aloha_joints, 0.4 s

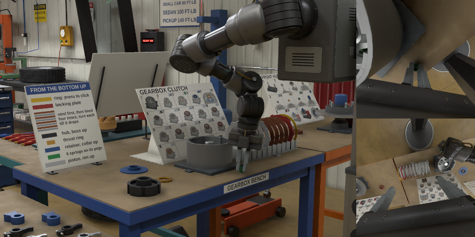R joints 163 20 -124 123 -47 55 -166, 356 -149 1356, 0 0 -100, 0 100 0, 110. L joints 76 2 -128 121 -70 -35 150, 306 114 841, 10 6 -99, -86 -50 -12, 11. Torso joints 846. Camera -720 1420 1268, 71 -69 -16, -70 -71 0
[1.326, 0.028, -2.237, 2.109, -1.215, -0.605, 2.620, 0.10, 2.846, 0.348, -2.156, 2.145, -0.817, 0.954, -2.897, 1.00, 0.846]

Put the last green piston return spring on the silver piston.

[1.362, 0.012, -2.220, 2.164, -1.248, -0.581, 2.689, 0.00, 2.847, 0.349, -2.156, 2.147, -0.817, 0.953, -2.897, 1.00, 0.846]
